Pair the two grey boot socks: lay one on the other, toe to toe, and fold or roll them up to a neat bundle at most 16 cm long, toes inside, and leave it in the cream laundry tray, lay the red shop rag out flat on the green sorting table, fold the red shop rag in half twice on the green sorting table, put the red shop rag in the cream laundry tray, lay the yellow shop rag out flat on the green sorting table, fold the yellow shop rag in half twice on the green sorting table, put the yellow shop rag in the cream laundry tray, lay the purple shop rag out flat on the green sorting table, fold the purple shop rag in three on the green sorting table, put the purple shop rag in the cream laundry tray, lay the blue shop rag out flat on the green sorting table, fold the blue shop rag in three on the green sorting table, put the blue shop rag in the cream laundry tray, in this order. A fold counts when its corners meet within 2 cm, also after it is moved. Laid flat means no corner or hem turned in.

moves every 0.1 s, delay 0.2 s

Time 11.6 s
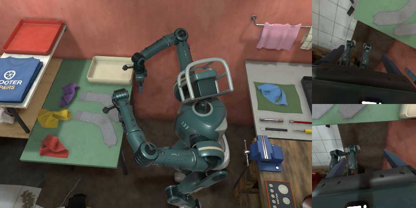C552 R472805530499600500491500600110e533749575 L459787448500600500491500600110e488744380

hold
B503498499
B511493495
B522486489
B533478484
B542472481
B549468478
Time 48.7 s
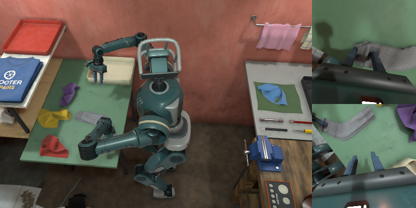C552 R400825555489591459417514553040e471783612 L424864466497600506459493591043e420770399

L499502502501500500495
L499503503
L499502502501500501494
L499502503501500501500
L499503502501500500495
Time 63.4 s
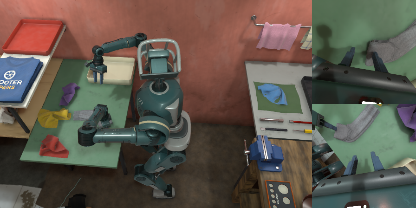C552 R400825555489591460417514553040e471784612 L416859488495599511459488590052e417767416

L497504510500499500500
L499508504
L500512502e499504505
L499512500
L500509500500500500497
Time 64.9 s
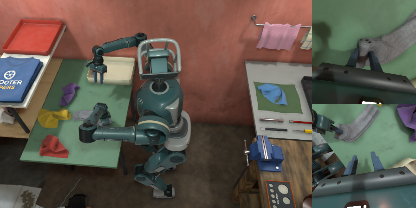C552 R400825555489591460417514553040e471784612 L413864497493599515458483589028e415772423

L499502502502500501500
L499503501502499501495
L499503502503499501500
L499503501503500501495
L499502502
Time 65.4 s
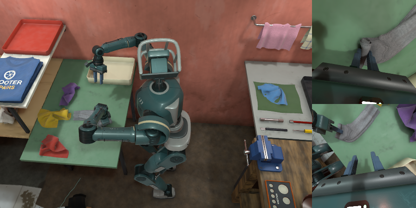C552 R400825555489591459417514553040e471784612 L412864498490598520458478588018e415773422

L499502502500500500496
L499502502500500500500
L499502502500500500496
L499502502
L499502502
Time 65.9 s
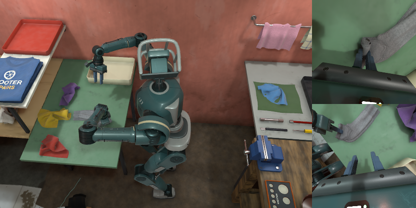C552 R400825555489591460417514553040e471784612 L412864499489597522458475588008e415773422

hold
hold
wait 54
L498493502495497497500
L496485504491494495500
L495481506489493494500
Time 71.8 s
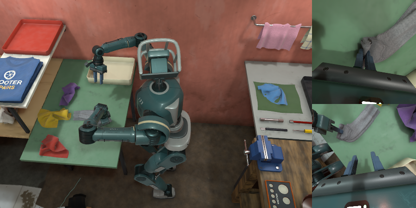C552 R400825555489591460417514553040e471784612 L411864500489597522458476588007e415773422

L495480505490493493500e502490520
L494480505492490494500
L492481507494486496500
L490483507495484496500
L488485508496483496500
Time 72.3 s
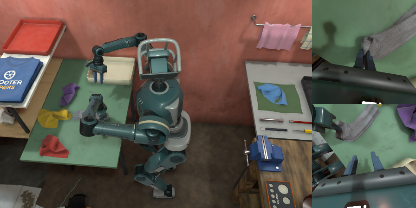C552 R400825555489591460417514553040e471784612 L409854502498600505445495583007e416769431

L488489508496483497500
L488494508496484497500
L488498509497484496500
L487500509497483496500
L487502508496483497500
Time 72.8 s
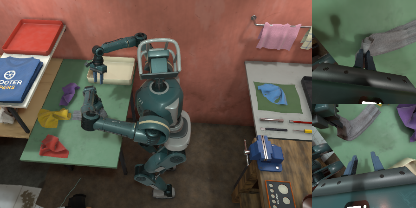C552 R400825555489591460417514553040e471784612 L402848506504600497423505563007e417768439

L487504508496484497500
L487506509497484496500e505511523
L488507508497484496500
L492504505498490498500
R500500500
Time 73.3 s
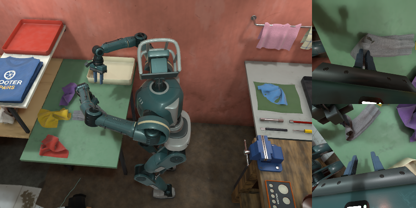C552 R400825555489591460417514553040e471784612 L395849511513599493408515536007e418774449

L499500500
hold
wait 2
L494504502500496499500
L488508503500493498500
L487511503500491497500
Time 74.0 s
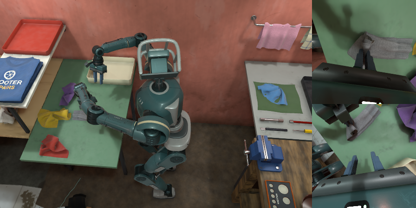C552 R400825555489591459417514553040e471784612 L393850512516598493406517528007e419776453

L489511502500492498500
L491513502500494498500
L492514502500495498500
L494513501500496499500
L496509500500497499505
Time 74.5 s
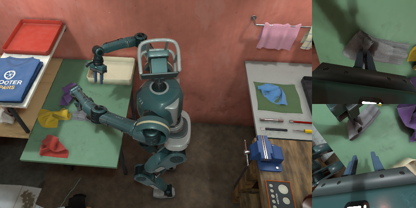C552 R400825555489591460417514553040e471784612 L387855514520598495403521515007e422785459

L497505501
L498502501500499500506
L498500500
L498500499500500500509
L499500500
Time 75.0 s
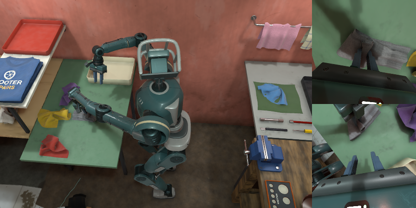C552 R400825555489591459417514553040e471784612 L385859514522597497403523511018e426790465

L499500501500500500509
L500500500
hold
hold
hold
